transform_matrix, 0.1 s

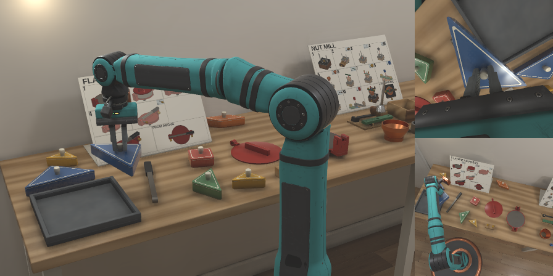R 225 537 1015, 1 0 -100, -41 91 0, 17. Base. Camera -957 -107 1593, 88 29 -39, 30 -95 -2
matrix: -0.912 -0.409 0.006 0.225 -0.409 0.912 -0.003 0.537 -0.005 -0.005 -1.000 1.015; gripper: 0.017
base: 0.000 0.000 0.000

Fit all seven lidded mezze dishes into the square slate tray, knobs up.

matrix: -0.946 -0.324 0.001 0.162 -0.324 0.946 -0.002 0.578 0.000 -0.002 -1.000 1.016; gripper: 0.001
